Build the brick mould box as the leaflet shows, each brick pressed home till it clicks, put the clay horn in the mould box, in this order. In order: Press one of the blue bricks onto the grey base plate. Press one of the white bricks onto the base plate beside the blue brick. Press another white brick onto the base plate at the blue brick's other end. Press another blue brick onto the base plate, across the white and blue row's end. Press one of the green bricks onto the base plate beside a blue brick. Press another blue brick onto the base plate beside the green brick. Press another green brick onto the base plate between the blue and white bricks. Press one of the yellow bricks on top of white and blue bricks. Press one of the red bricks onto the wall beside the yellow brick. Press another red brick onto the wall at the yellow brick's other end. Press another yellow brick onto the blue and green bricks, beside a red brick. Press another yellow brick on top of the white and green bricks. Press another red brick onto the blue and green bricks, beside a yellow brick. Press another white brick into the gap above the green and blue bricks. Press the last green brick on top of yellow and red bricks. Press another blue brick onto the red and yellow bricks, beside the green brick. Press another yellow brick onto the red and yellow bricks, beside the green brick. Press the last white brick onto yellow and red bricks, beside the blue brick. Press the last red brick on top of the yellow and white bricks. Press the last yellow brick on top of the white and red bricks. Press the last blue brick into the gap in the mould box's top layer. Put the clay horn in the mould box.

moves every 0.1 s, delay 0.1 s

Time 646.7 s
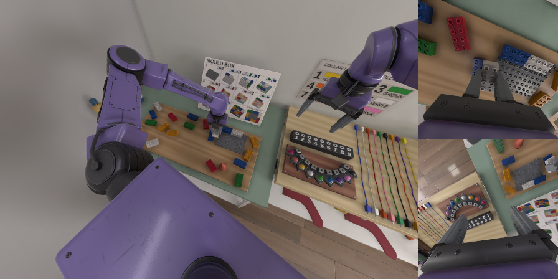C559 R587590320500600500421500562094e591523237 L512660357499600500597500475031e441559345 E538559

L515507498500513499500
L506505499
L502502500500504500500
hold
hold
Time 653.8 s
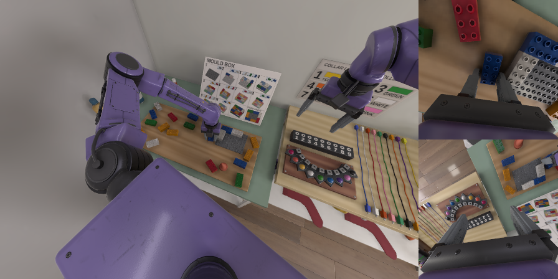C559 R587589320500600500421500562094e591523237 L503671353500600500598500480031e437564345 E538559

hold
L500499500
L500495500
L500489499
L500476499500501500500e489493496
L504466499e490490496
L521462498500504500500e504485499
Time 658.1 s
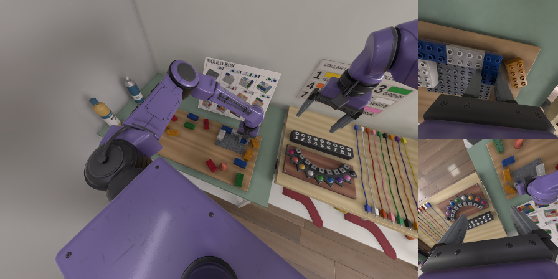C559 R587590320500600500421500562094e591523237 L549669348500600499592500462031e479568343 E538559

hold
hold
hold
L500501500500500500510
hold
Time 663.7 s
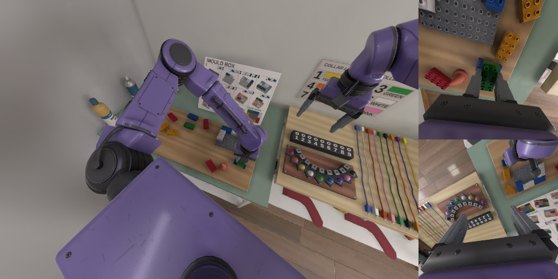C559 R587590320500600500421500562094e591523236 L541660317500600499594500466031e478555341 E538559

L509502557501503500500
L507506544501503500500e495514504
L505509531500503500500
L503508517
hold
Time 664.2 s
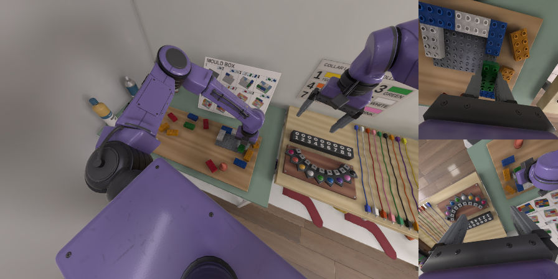C559 R587590320500600500421500562094e591523236 L543661336500600500592500462031e474559344 E538559

hold
hold
hold
L501504500
L501507500
L501511501
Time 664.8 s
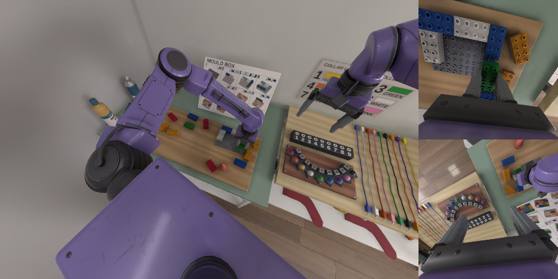C559 R587590320500600500421500562094e591523237 L544662337500600500592500461031e474561344 E538559

L501513501
L500513501
L500512501
L500509501
L501507501
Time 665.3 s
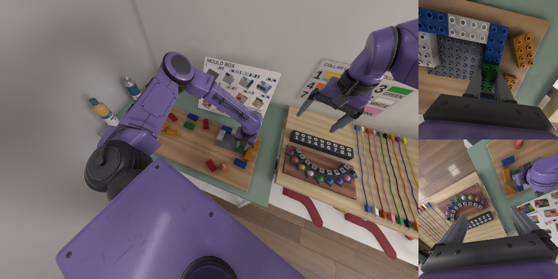C559 R587590320500600500421500562094e591523237 L544667337500600500592500461031e476563344 E538559

hold
L500503500
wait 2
L500501500
L501500499
L501501499
L501502499
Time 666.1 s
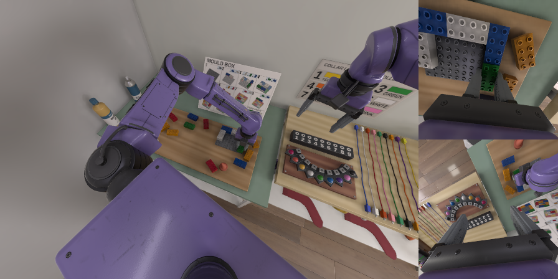C559 R587590320500600500421500562094e591523237 L544668338500600500592500461031e476564344 E538559

L500502500
hold
hold
hold
L500509500
L500516500
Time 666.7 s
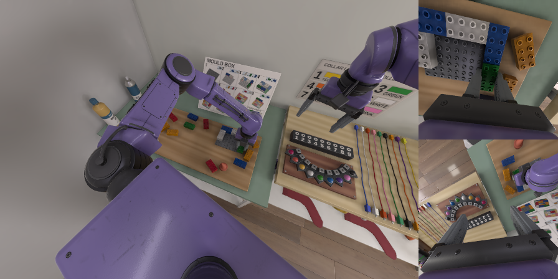C559 R587590320500600500421500562094e591523237 L544668338500600500592500461031e477564344 E538559

L500519500
L500521500500500500500
hold
L500518500
L500511500e498507501
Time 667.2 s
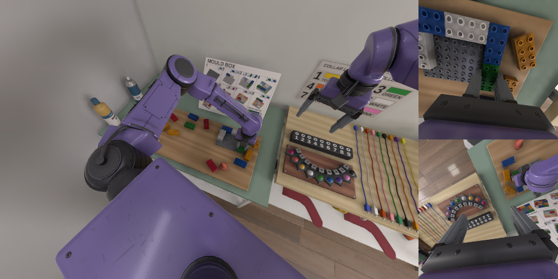C559 R587589320500600500421500562094e592523238 L546669339500600501592500461031e479565345 E538559

L500503500
L500501500
hold
hold
hold
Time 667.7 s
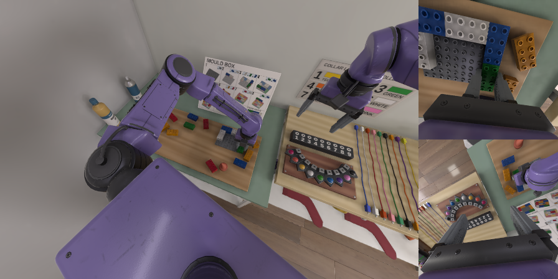C559 R587590320500600500421500562094e591523237 L544669338500600501592500461031e477565344 E538559

hold
hold
L500501499499500500510
hold
hold
L500500500
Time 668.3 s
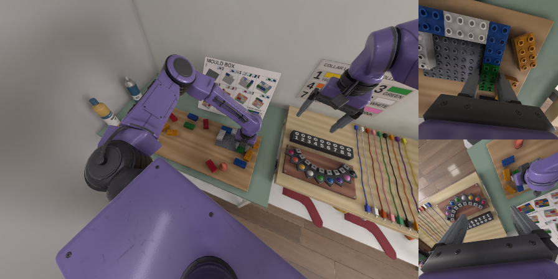C559 R587590320500600500421500562094e591523237 L544670337500600500592500462041e477565344 E538559

L499494500
L499482500500499500500
L488475505500497500500
L470476514500493500500e465482506
L451483522500490500505e448486508
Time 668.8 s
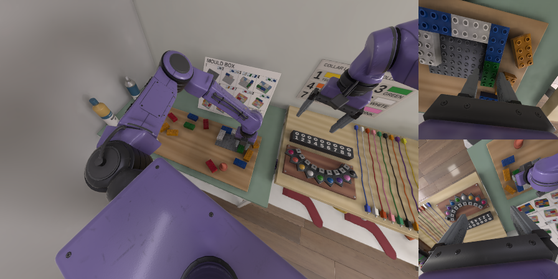C559 R587590320500600500421500562094e591523237 L543665338500600500593500463041e475563344 E538559

L438490527500488500500
L432495529500488501500
L431498530500488501500
L431499530500488501500e434502495
L431500530500488500500
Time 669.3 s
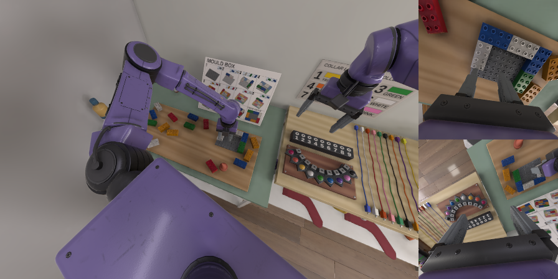C559 R587590320500600500421500562094e591523237 L519661349500600500598500478046e453558346 E538559

L430500530500488500500
L430500530500488500500
L430500530500488501500
L431500530500488501500e440519473
L431500530500488501500e444524470
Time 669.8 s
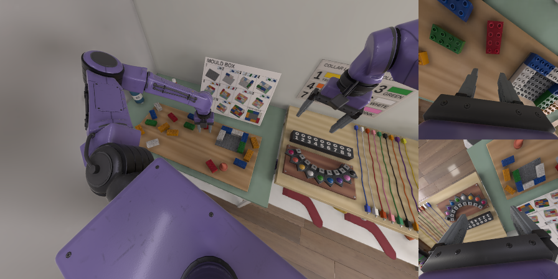C559 R587590320500600500421500562094e591523237 L492661361501600500600499494046e426560340 E538559

L430500531500488501500e446529466
L430500531500488501500
L429500531500488501500
L429500531500488501500
L430499531500488501500
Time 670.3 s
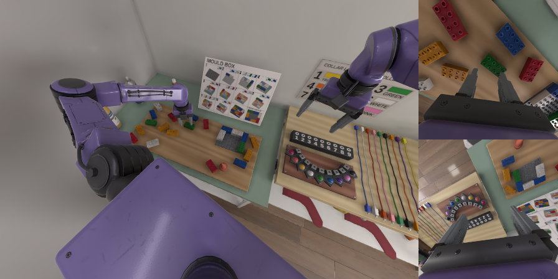C559 R587590320500600500421500562094e591523237 L465660373501600500599499510046e405571327 E538559

L430499531500488501500
L430499531500488501500
L429499531500488501500
L429499532500488501500
L430500531500488501500
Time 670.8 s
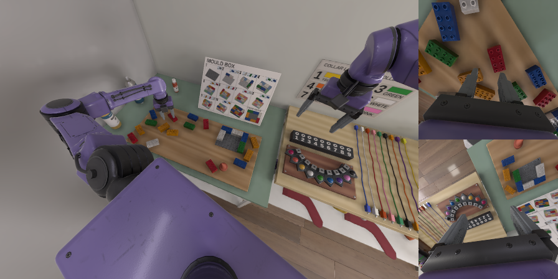C559 R587590320500600500421500562094e591523237 L438660385501600500597500526046e397580317 E538559

L431501531501489501500
L440505527501490501500
L454509521501490501500
L470509514501492501500
hold
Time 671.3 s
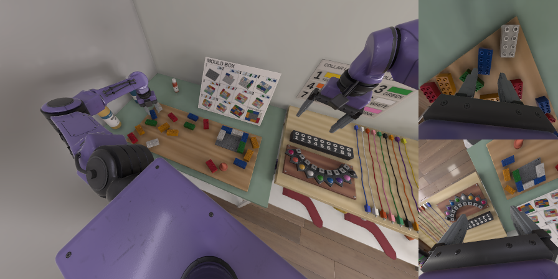C559 R587590320500600500421500562094e591523237 L415662395501600500592500540046e397579318 E538559

hold
L498501501500499500500
hold
hold
hold
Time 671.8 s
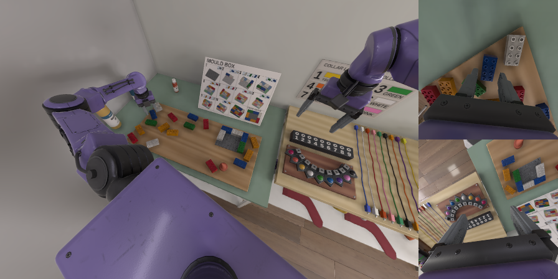C559 R587590320500600500421500562094e591523237 L412663397500600500590500543046e398578320 E538559

L498506502500499500497
L496511504500497500500
L496517504
L497519503
L499516502
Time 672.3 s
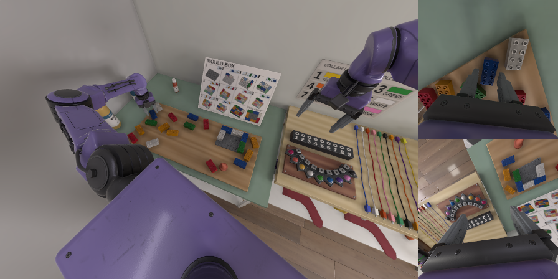C559 R587590320500600500421500562094e591523237 L411667398500600500589500545043e400576322 E538559

L499511501
hold
L500502500
hold
L500500500500500500460
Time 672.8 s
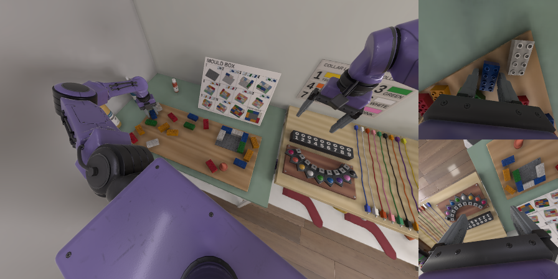C559 R587590320500600500421500562094e591523237 L411671398500600500589500545043e404573326 E538559

L500500500500500500460
L500500500500500500467
hold
L500499500
L500495500
L502490499500499500500
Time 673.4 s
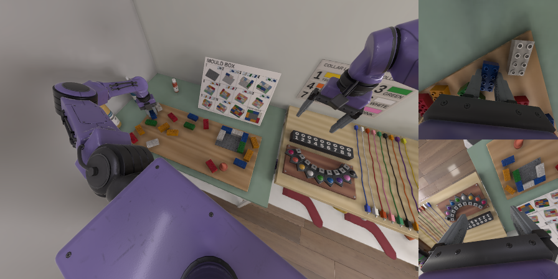C559 R587590320500600500421500562094e591523237 L411671398500600500589500545031e404573326 E538559

L510481494500497500500
L521475489500494500500
L536476482500491500500
L550482476500490501500e487520479
L559489471500490501500e492512487
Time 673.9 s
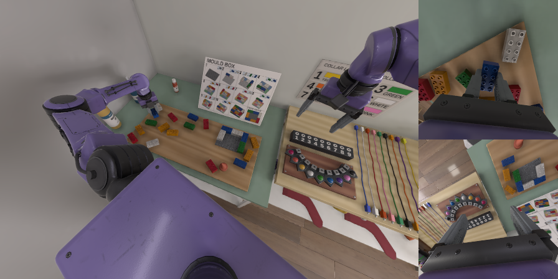C559 R587590320500600500421500562094e591523237 L418664394500600500586500551031e398578319 E538559

L564494469500490500500
L565496468500490500500
L566497467500490499500
L566498467500490499500
L566498466499490499500
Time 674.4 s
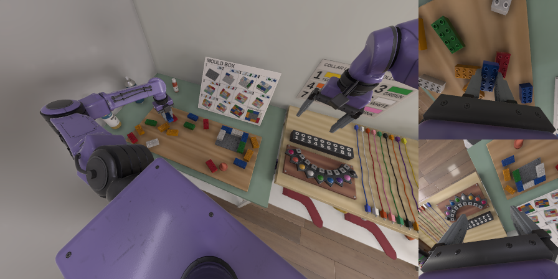C559 R587590320500600500421500562094e591523237 L443661383499600501578500562031e397580317 E538559

L566498466499490499500
L566498467499490500500
L566499467499489500500
L566499467499489500500
L566499466500489499500
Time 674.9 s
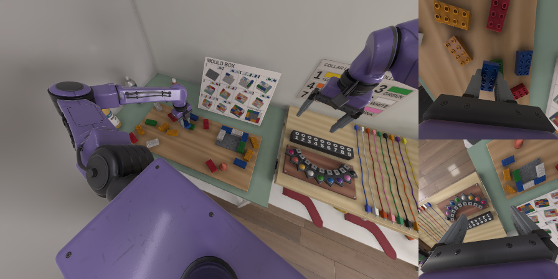C559 R587590320500600500421500562094e591523237 L469660370499600500569500573031e404572326 E538559

L566498466500490499500
L566498466500490499500
L566498467499490499500
L566499467499490499500
L567499467499490499500e567484521
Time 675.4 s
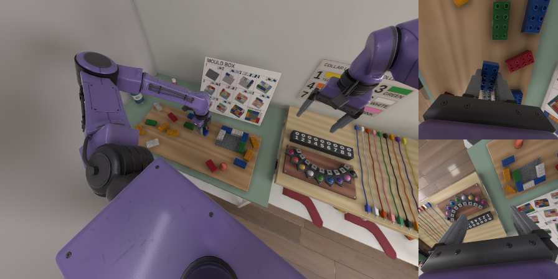C559 R587590320500600500421500562094e591523237 L494659357499600500558500581031e423560339 E538559

L567498467500490499500e567488516
L567498467500490500500e569490511
L565500468500490499500e569493506
L561502470500491499500e564497502
L549507475499491499500e552502500
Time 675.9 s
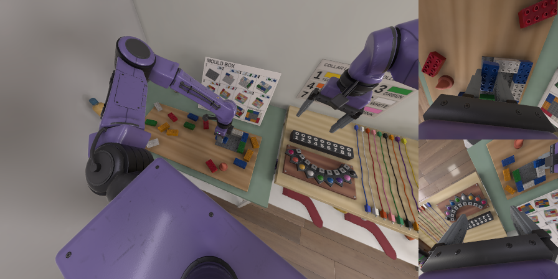C559 R587590320500600500421500562094e591523237 L519659344499600500546500589031e450555345 E538559

L536510482499492499500e539505499
L521509490e524505499
Le513504499
hold
hold
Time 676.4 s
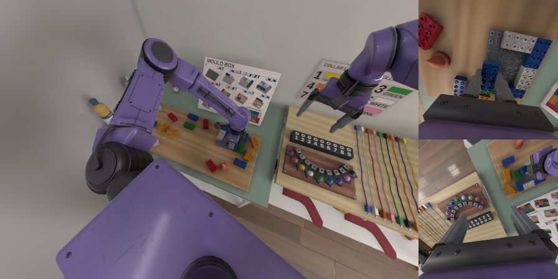C559 R587590320500600500421500562094e591523237 L531662338500600500539500592031e465556345 E538559

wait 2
L500506500
L501512500500499500500
L501516499
L502516499
L502513499
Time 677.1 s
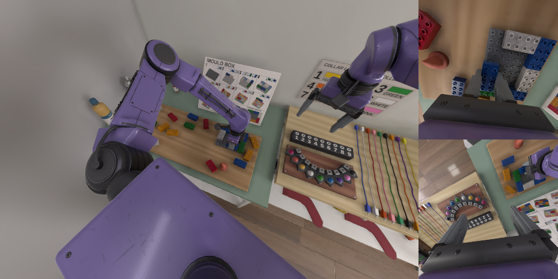C559 R587590320500600500421500562094e591523237 L531665338500600499538500592031e466557345 E538559

L501510499
hold
hold
hold
L500502500500500500500
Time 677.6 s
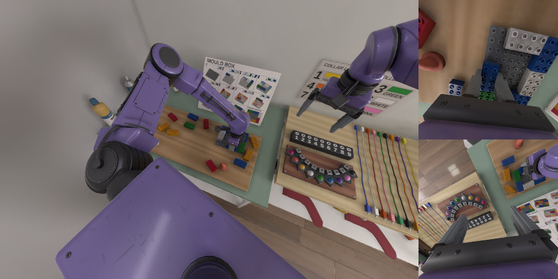C559 R587589320500600500421500562094e591523237 L532668338500600500538500592031e468559345 E538559

hold
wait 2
L500501501
L500500501
L500501501
L500502501
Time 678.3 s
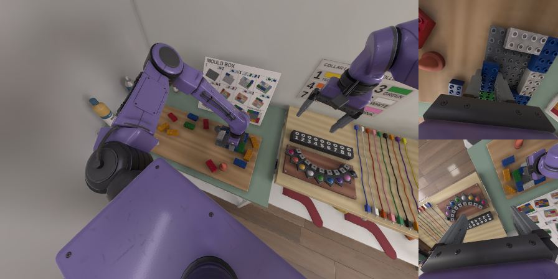C559 R587590320500600500421500562094e591523237 L532668338500600500538500592031e468558345 E538559

L500503501
hold
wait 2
L500501501500501500500
L500500502e497503501
L500501502
